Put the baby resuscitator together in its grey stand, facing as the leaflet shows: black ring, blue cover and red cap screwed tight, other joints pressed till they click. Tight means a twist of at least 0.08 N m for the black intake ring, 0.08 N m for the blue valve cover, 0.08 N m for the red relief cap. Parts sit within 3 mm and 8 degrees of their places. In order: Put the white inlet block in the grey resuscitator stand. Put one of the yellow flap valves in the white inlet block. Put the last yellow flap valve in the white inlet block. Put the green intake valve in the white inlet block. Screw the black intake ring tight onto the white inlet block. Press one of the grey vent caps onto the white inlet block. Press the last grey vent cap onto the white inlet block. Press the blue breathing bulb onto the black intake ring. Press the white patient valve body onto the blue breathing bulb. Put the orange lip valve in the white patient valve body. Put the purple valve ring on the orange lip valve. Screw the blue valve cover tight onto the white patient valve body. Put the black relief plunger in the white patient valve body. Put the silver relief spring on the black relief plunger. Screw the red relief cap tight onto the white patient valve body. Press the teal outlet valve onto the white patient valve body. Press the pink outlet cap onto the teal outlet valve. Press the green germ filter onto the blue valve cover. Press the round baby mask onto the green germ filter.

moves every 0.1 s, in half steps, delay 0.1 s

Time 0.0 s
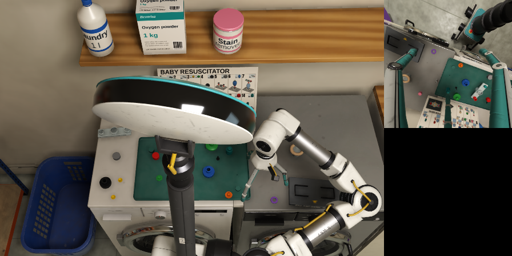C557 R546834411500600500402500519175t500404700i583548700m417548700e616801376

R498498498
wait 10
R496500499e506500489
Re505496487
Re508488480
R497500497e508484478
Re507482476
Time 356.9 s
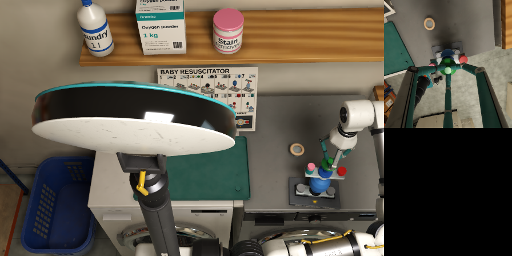C557 R608820420500600500566500425015t500486699i512507699m487508699e619778338

R498508498i475484488
R498512498
R498508498500504500500
R498506496500524500500
R498502496500546500500
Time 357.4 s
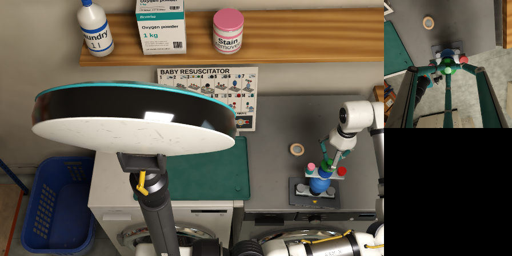C557 R608822420500600499565500424015t500486699i512506699m487508699e619779338

R498500498500560500500
R498498500500566500500
R496498498500566500500
R494498496500568500500
R496498494500566498500
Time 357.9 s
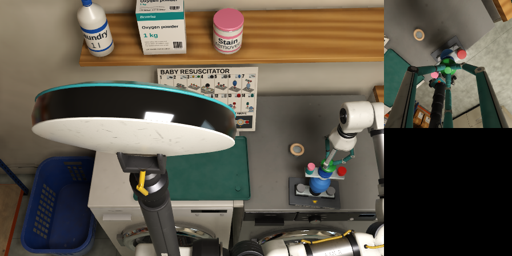C557 R608823420499600499524499403015t500486699i512506699m487508699e619779338

R500498494500568498500
R502498496500566500500
R500500498500568500500
R498500498500568500500
R496500498500564500500
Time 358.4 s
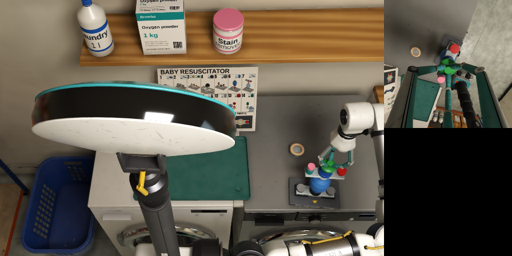C557 R608823420499600499472499404015t500486699i512506699m487508699e619780337

R496498496500544500500
hold
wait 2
Ri475485489m524483488
R498498498
R498502498
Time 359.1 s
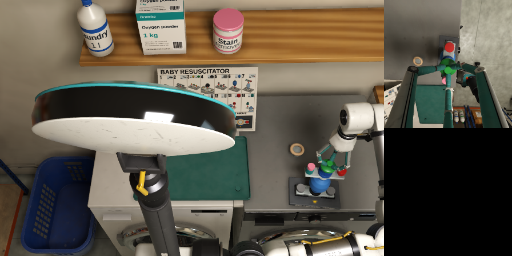C557 R608823420499600499449499414015t500486699i512506699m487508699e619780337

R498508498
R496514498
R496514498
R496514496
R498512496
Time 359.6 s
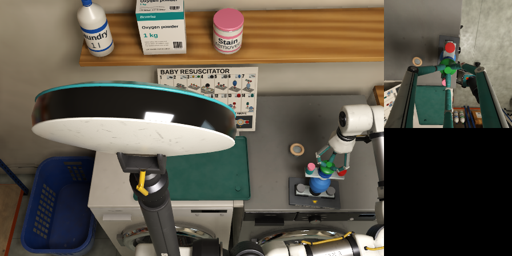C557 R608826420499600500450499414015t500486699i512506699m487508699e619781337

R498512496
hold
hold
hold
R500504498
R500500498
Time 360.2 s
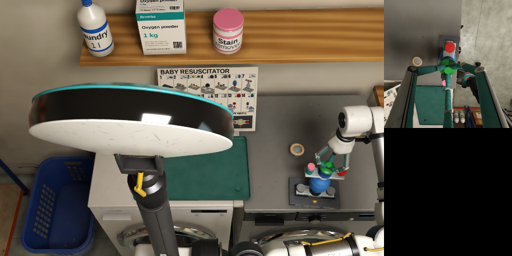C557 R608826420499600500450500414015t500486699i512506699m487508698e619782336

R500496498
R498494498
hold
Rt500516494i479488491m520485490
Rt500513496i483490493m516488492
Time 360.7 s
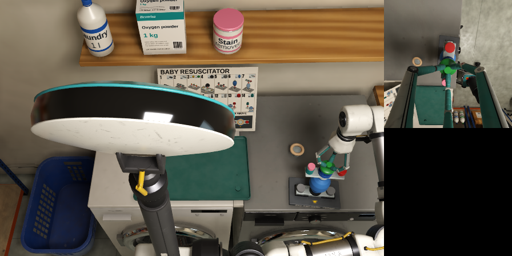C557 R608826420499600499450499414015t500486699i512506699m487508699e619781336

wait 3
R498500498t500510497i487492495m513491495
Rt500503499i496497499m504497499
Rt500499500i501500500m499500500
Rt500499500i501501500m499501500
Rt500498500i501501500m499501500
Rt500498500i502501500m498501500
Rt500495500i506503500m495502500
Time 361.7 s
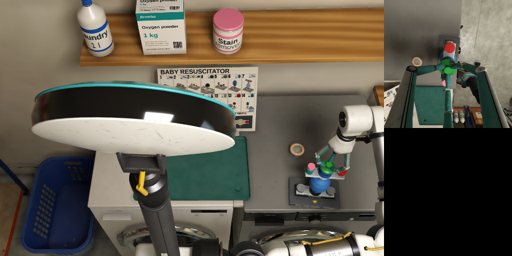C557 R608826420499600499450499414021t500483699i514507700m484509699e619781336

Rt500494500i507504500m494503500
Rm497502500
hold
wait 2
R496474496
R496452500t500496501i503502500m497501501
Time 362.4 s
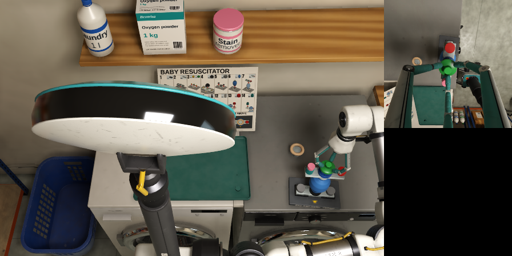C557 R608826420499600499450499414035t500476699i521511700m479512699e619781336

R496434520t500491501i507505500m492504501
R494438547t500486500i512507500m488507500
R492472577t500484500i514508500m486508500
R488512601500498498500t500488500i511507500m489506500
R487552613i506504500e474478582
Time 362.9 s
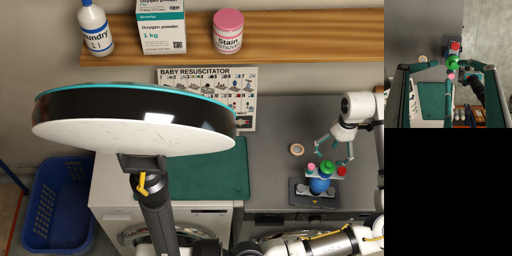C557 R608816427499600499450499414063t500461700i533519700m467519700e617775345

R483576618502498498500e470486586
R478598606
R471612592504498500500
R468626577
R467632565504498500500
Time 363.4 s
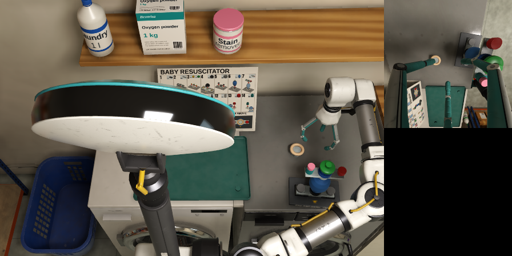C557 R604833452499600499451498413077t500455700i539523700m461522700e611773364

R468634557
R470630548502498500500
R477616536e481538538
R483598519e486534527
R492570507e493526515
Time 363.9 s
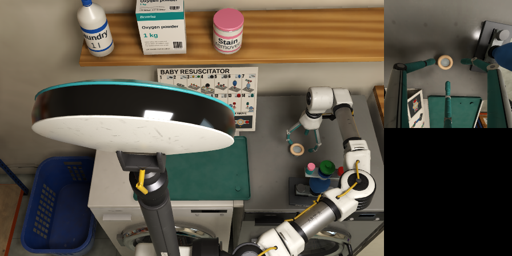C557 R598863465499600499452499412077t500455700i539523700m461522700e606782376

R494546500
R498524498
hold
hold
hold
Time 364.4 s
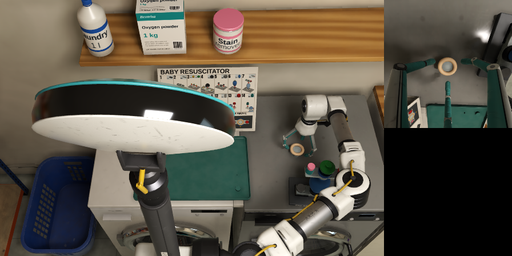C557 R597874466500600499452499412077t500455700i539523700m461522700e605785378

R496508500
R494520502502500498500
R494526500
R496522498
R498514496
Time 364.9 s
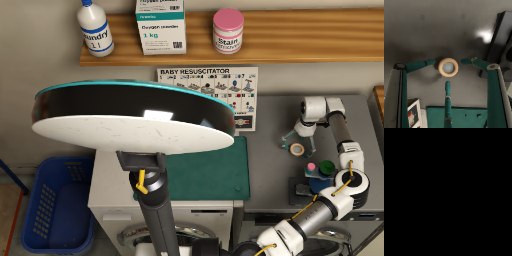C557 R597877467500600500452500412077t500455700i539523700m461522700e604786379

hold
R498498498
Rt500503500i498498500m503499500
Rt500505500i496497500m505498500
Rt500505500i496497500
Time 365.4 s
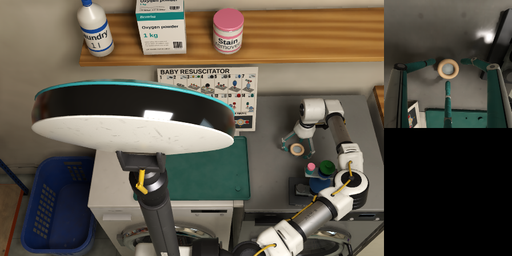C557 R597879466500600500452500412074t500457700i538522700m462522700e604787379

Rt500506500i495498500m505497500
Rt500506500i495498500m505497500
Rt500506500i495498500m505497500
Rt500506500i495497500m505497500
Rt500501500i499499500m501499500
Rt500508498i490494498m510494498
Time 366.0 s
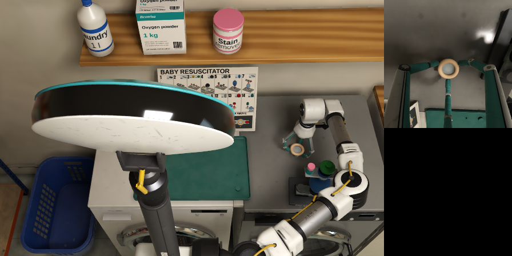C557 R597879467500600500452501412057t500466700i531518700m470518700e604787379

Rt500515496i481489495m519489495
Rt500521494i474485492m527485491
Ri474485492
Rm525484492
Rt500518496
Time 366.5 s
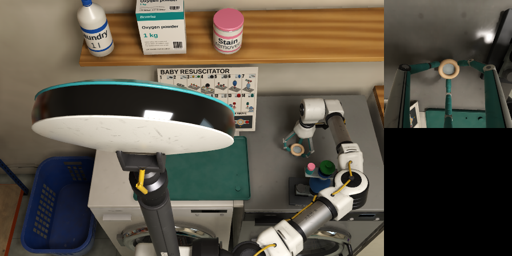C557 R597879467500600500452500412053t500469699i530518700m472518699e604787379

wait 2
R498474498
R498446496500498500500
R498404494500496500500
R499374486500492500500
R502352474500484500500
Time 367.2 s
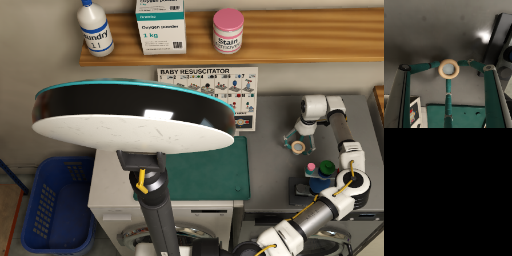C557 R597871466500600500453500412053t500469699i530518700m472518700e605784378

R505346460500474500500e515448463
R510350443500462500500
R513356429498450500500i473486492m524483492
R517366412498440500500
R520374400498430500500
